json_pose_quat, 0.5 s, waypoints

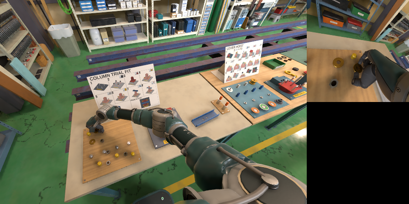R 573 191 871, -11 8 -99, 57 82 0, 16, tips 17 24 107, 18 68 108, 6 43 65, -10 41 57, -22 41 53. Base. Head -20 49. Camera 128 -27 1557, 61 -22 -76, -34 -94 0
{"arm": {"position": [0.573, 0.191, 0.871], "rotation": [0.067, -0.298, -0.952, -0.021], "gripper": 0.016, "thumb": [0.017, 0.024, 0.107], "index": [0.018, 0.068, 0.108], "middle": [0.006, 0.043, 0.065], "ring": [-0.010, 0.041, 0.057], "little": [-0.022, 0.041, 0.053]}, "base": [0.000, 0.000, 0.000], "head": [-0.349, 0.859]}

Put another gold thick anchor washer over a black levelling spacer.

{"arm": {"position": [0.560, 0.106, 0.923], "rotation": [0.067, -0.207, -0.976, -0.016], "gripper": 0.002, "thumb": [0.017, 0.027, 0.105], "index": [0.018, 0.063, 0.106], "middle": [0.006, 0.044, 0.063], "ring": [-0.010, 0.042, 0.056], "little": [-0.021, 0.041, 0.053]}, "base": [-0.001, 0.000, -0.001]}
